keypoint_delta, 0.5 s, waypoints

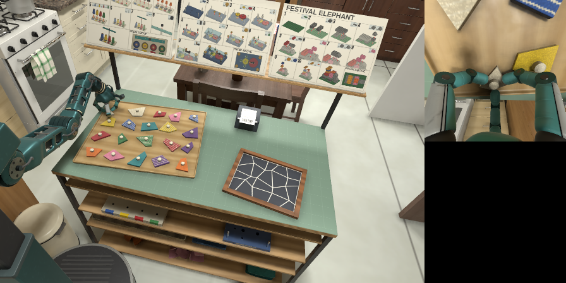R -467 951 1103, 0 100 -1, -63 0 -78, 29, tips 0 -23 137, 20 11 137, -20 11 136. Base. Camera 965, 5 71 70, 100 -8 0

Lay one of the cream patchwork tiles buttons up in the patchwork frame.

R500500500489500486511500513t500509500i491495500m507496500
